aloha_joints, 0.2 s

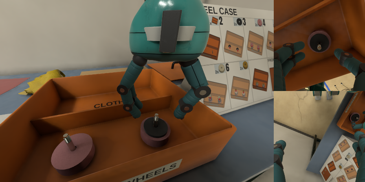R joints 111 52 -48 115 123 -110 8, 293 -83 343, 0 0 -100, 0 100 0, 126, tips 0 -75 146, 12 74 147, -12 74 147. L joints 83 61 -70 137 -93 87 39, 297 137 82, 1 0 -100, 56 -83 1, 56, tips 0 37 145, 12 -36 146, -12 -36 146. Torso joints 479. Base. Head 45 30. Camera 172 64 199, 61 61 -50, 71 -71 0
[1.454, 1.061, -1.220, 2.400, -1.619, 1.525, 0.676, 0.44, 0.000, 0.037, 0.145, 0.012, -0.036, 0.146, -0.012, -0.036, 0.146, 1.943, 0.906, -0.844, 1.999, 2.155, -1.921, 0.136, 1.00, 0.000, -0.075, 0.146, 0.012, 0.074, 0.147, -0.012, 0.074, 0.147, 0.479, 0.000, 0.000, 0.000, 0.786, 0.523]

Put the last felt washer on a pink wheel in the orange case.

[1.477, 1.069, -1.198, 2.401, -1.577, 1.538, 0.673, 0.45, 0.000, 0.038, 0.145, 0.012, -0.036, 0.146, -0.012, -0.036, 0.146, 1.943, 0.905, -0.844, 1.999, 2.154, -1.921, 0.135, 1.00, 0.000, -0.075, 0.146, 0.012, 0.074, 0.147, -0.012, 0.074, 0.147, 0.479, 0.000, 0.000, 0.000, 0.786, 0.523]
